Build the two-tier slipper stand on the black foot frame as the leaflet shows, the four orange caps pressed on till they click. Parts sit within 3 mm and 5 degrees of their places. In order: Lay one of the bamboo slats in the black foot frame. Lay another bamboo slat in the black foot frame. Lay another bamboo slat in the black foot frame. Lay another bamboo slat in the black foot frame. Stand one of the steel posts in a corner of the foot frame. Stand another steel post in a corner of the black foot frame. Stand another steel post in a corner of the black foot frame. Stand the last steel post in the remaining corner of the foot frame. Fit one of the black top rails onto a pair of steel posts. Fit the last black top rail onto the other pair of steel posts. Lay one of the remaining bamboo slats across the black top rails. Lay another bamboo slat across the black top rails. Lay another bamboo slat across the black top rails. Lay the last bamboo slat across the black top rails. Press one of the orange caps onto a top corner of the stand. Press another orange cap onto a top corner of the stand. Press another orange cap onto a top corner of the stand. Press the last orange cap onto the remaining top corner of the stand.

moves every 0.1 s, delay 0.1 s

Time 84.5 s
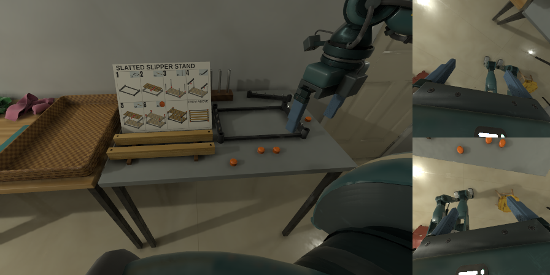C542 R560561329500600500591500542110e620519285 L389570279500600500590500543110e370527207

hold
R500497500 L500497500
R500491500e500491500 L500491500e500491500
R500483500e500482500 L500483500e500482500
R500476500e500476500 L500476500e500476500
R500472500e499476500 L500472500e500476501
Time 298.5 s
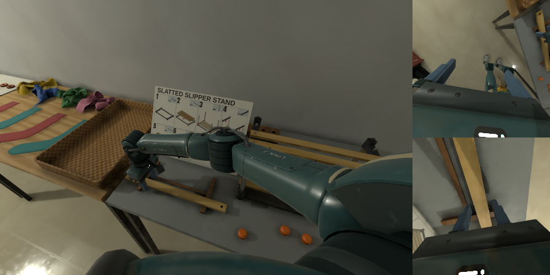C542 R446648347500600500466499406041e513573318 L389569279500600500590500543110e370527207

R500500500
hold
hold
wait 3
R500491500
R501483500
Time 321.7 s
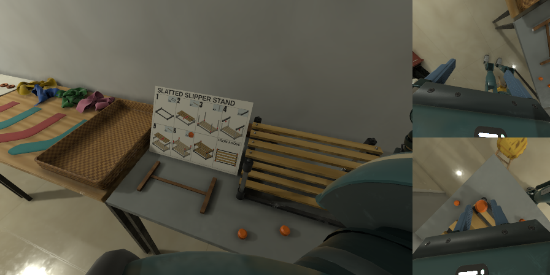C542 R623597303522594474424500435044e621509252 L389569279500600500590500543110e370526207

R511487502502500501500
R524492503503502502500e500503489
R536496505505505503500
R544504508507507504500
R546513510509509504500
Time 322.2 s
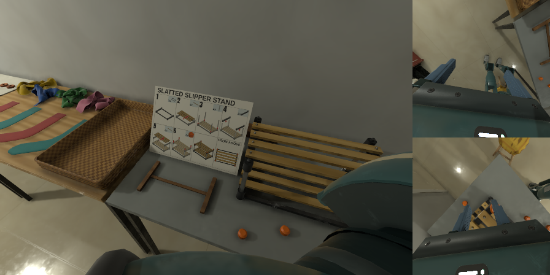C542 R637593305517596479420501440046e621511248 L389569279500600500590500543110e370526207

R542524513509510504500
R536532514509511503500
R528540517508512503500e510527516
R520544519507512504500e510531520
R511547522507511504500
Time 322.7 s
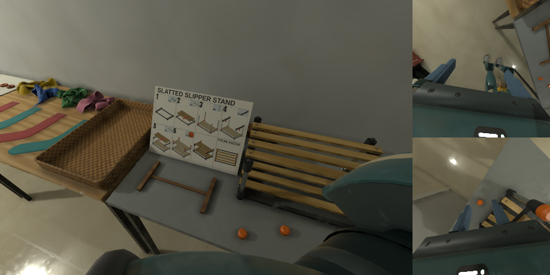C542 R654610313506599491410502457046e625523255 L389569279500600500590500543110e370526207

R505547523506511503500
R499543522505510503500
R496537520505508503500
R496529514
R498522507501502500500
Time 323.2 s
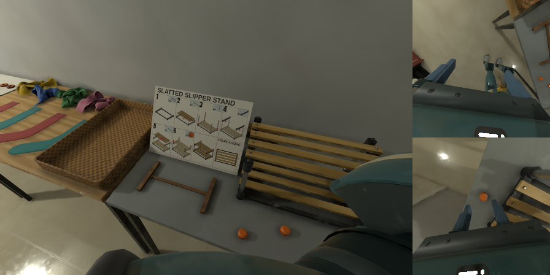C542 R654632324500600500404500471046e627534268 L389569279500600500590500543110e370526207

R499514502500501500500
R500509500
hold
hold
hold
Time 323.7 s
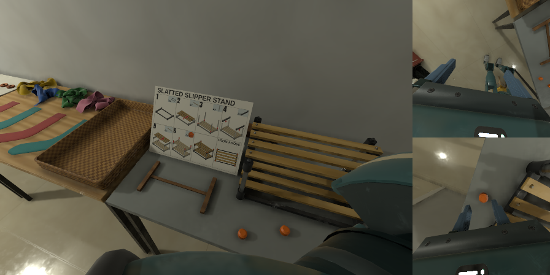C542 R654635324500600499404500472046e627535270 L389569279500600500590500543110e370526207

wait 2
R498512501
R496524502
R495530503501500501500
R497529501
R498525500
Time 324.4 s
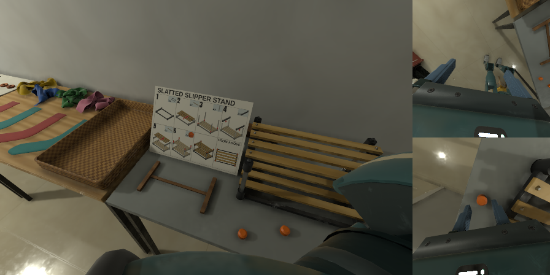C542 R653645324499600500404500472046e625539277 L389569279500600500590500543110e370526207

R499520500
R500512500
hold
hold
R501499500500500499470
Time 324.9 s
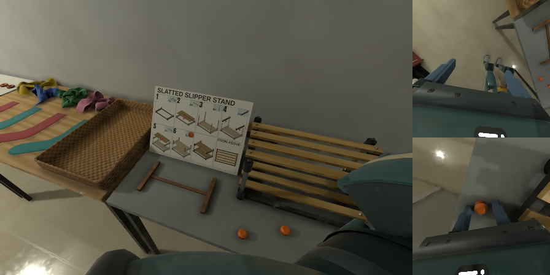C542 R653652325500600500404500472046e624542282 L389569279500600500590500543110e370526207

hold
R500500500
hold
hold
hold
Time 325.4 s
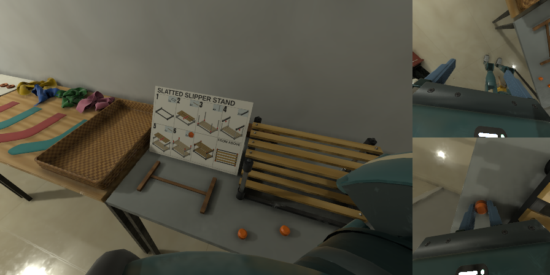C542 R653652325500600500404501472027e624542282 L389569279500600500590500543110e370526207

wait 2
R500491500
R501483501
R507480502500498500500
R513482505500495500500
R521478511500490500500
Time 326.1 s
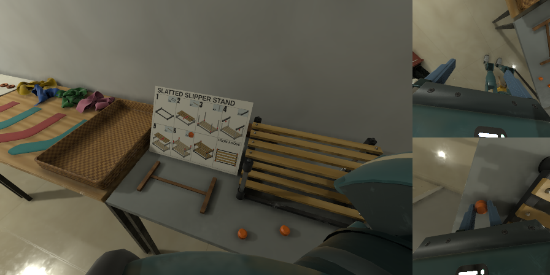C542 R655645325500600500405500470027e625539278 L389569279500600500590500543110e370526207

R525469516500485500500
R520459520500482500500
R512453522500481500500
R502450522500481500500
R494449523500481500500
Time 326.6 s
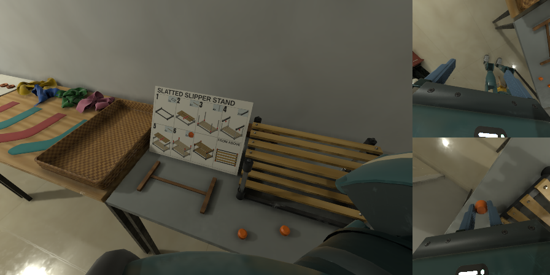C542 R663626334500600500417500445027e625538277 L389569279500600500590500543110e370526207

R487450524500481500500
R483452524500480499500e500497499
R478453524500480499500e500499502
R475455525500481500500e498500506
R472458526500481500500e497501512
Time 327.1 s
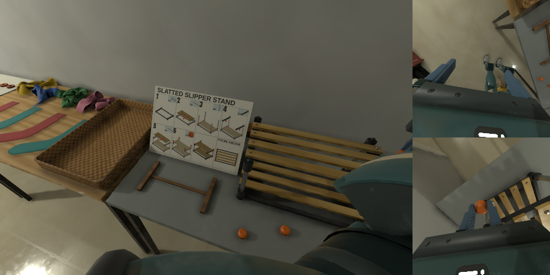C542 R656601346500600500440500420027e625536278 L389569279500600500590500543110e370526207

R471463526500481500500
R473470523500483500500
R479481518500487500500
R487495511500492500500
R493506506
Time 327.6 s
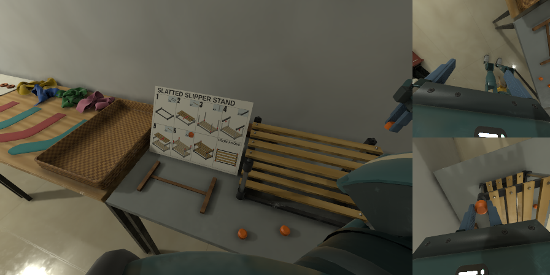C542 R643585357500600500465500406027e623537284 L389569279500600500590500543110e370526207

R498510502500499500500
R499508501
R500504500
hold
hold
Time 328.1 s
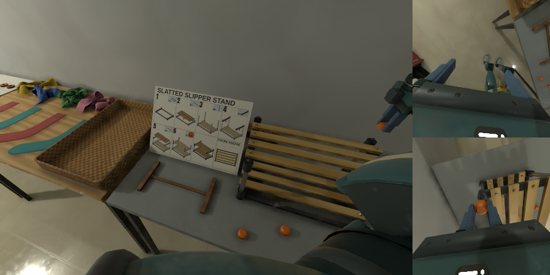C542 R642589358500600500467500406027e623537285 L389569279500600500590500543110e370526207

hold
hold
R499510499
R499520499
R499525498
R500523499
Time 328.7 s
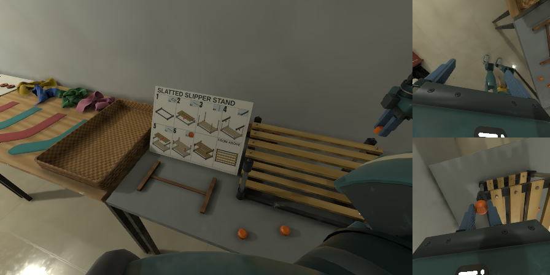C542 R642595357500600500467500406027e623537284 L389569279500600500590500543110e370526207

R500519499
R499515500
R500514500
R500513500
R500513499499500500500
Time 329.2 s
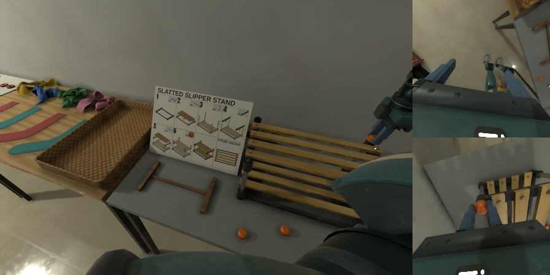C542 R642601358500600501467501406027e624537285 L389570279500600500590500543110e371526208

R501512500
R501507501
R501501501
R500497500
R500494500
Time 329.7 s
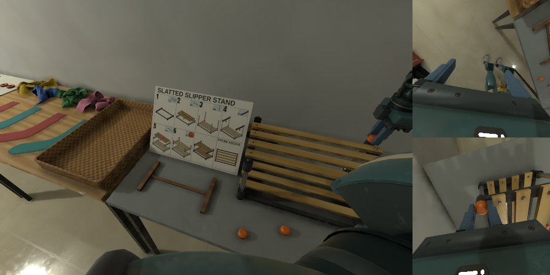C542 R642602357500600501467501406027e623537284 L389569279500600500590500543110e370526207

R500493499
hold
hold
hold
hold
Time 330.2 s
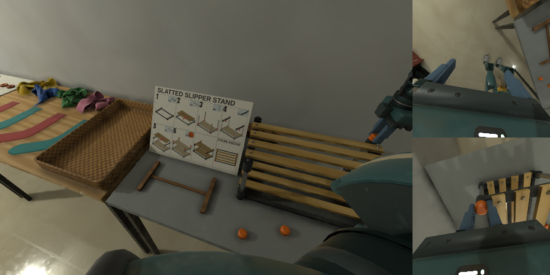C542 R642600357500600501467501406027e623537284 L389569279500600500590500543110e370526207

hold
R499503500
R499506500499500501515
R500505500
hold
hold
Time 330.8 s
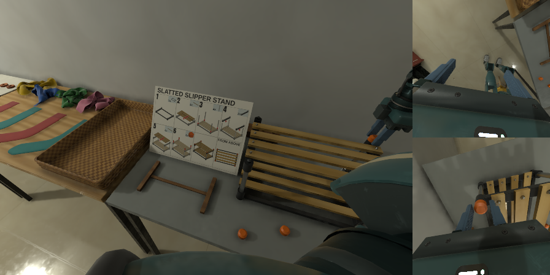C542 R642602357499600500467500406042e623537285 L389569279500600500590500543110e370526207

R500499500
R500491500
R499483499500500499504
R493483496500501499500
R486487492500503500500
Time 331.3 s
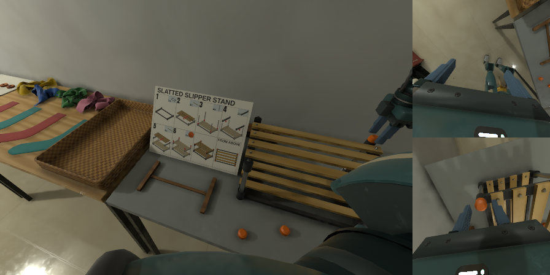C542 R641597357500600500466500406046e623536283 L389569279500600500590500543110e370526207

R475487485500507501500e506495479
R467484477500510500500e507494472
R465478469500511500500e507492468
R468472465499511500500e506492464
R473467462500510501500
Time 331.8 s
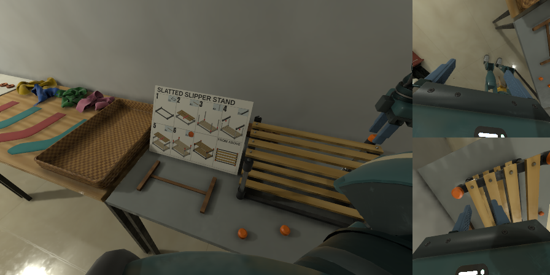C542 R624586343501600500450501413046e627533269 L389570279500600500590500543110e370527207

R476469461499509501500
R475475458499506501500
R472484457
R468500459500499501500
R464515463499496501500e497502471
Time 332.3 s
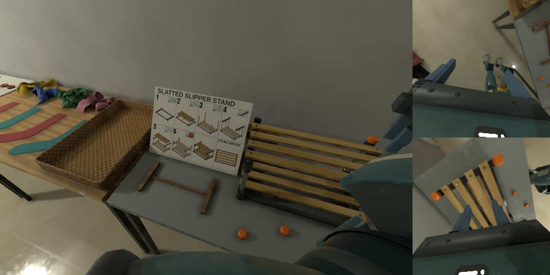C542 R612577324501600501445501417046e626530250 L389570279500600500590500543110e370527207

R462527470499494501500e497503480
R462534476499492501500e498503489
R464538480500492501500e499502494
R464540483500492501500e501501501
R465541485500492501500e501500511
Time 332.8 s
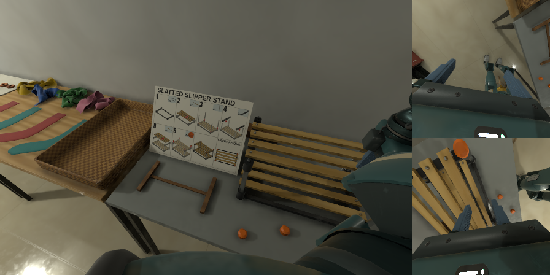C542 R593594312500600500456500410046e626530244 L389569279500600500590500543110e370526207

R465542487499492500500e504502520
R466542488500493500500e504505526
R467542489500493501500
R467543490500493501500
R468543491500493501500
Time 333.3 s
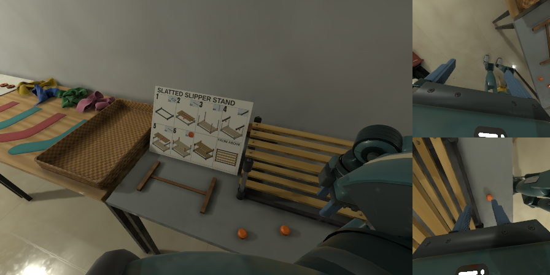C542 R575617306500600500469500405046e627532260 L389569279500600500590500543110e370526207

R472539493500494500500
R478534494500496500500
R487526497500498500500
R494519499
R498512500
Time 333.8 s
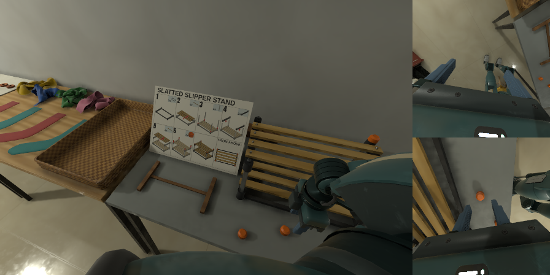C542 R565633304501600500475500403046e625538280 L389569279500600500590500543110e370526207

R500508500500499501500
R501504500
R501502500500500500500
R500500500
hold
